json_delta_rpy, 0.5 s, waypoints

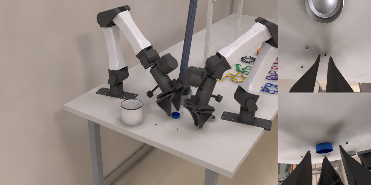R 144 11 821, 19 64 -74, -96 29 0, 56. L 198 140 818, 35 -19 -92, 49 87 0, 18. Camera 1335 396 1553, -81 -37 -46, -41 91 -1

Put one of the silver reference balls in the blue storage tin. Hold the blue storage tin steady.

{"right": {"position": {"x": 2.4, "y": 8.3, "z": -5.0}, "rotation": {"roll": 0.3, "pitch": -0.1, "yaw": 0.0}}, "left": {"position": {"x": 0.7, "y": 0.0, "z": -4.9}, "rotation": {"roll": -0.4, "pitch": 0.0, "yaw": -0.1}}}
